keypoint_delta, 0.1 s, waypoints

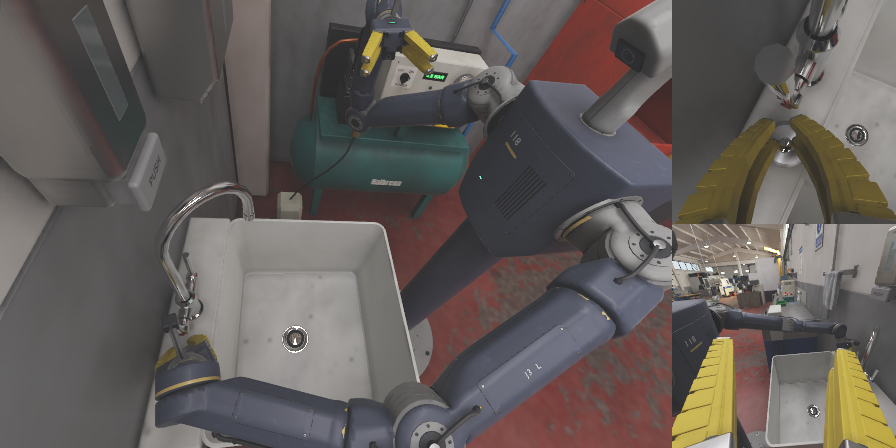R 190 293 646, 6 7 -100, -98 18 -5, 110. L -195 738 158, -31 85 42, 80 0 60, 17. Camera 1623, 15 80 59, 98 -18 0

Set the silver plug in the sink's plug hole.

R500500500 L516478502485499491512499512
